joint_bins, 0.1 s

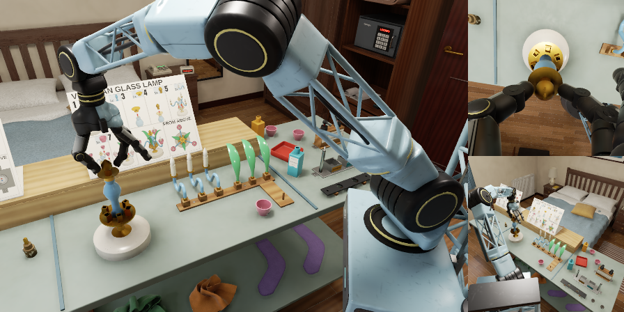R joints -30 43 -48 82 33 69 107, 813 10 1142, 1 0 -100, -63 -78 0, 34, tips 0 -30 176, 30 100 174, 0 27 178, -30 104 172. Torso joints 566. Base. Camera 283 652 1651, 22 -81 -54, -96 -27 1

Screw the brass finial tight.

132 125 136 128 122 126 96 67 128 129 128 128 130 126 128 128 128 128 130 126 128 128 128 128
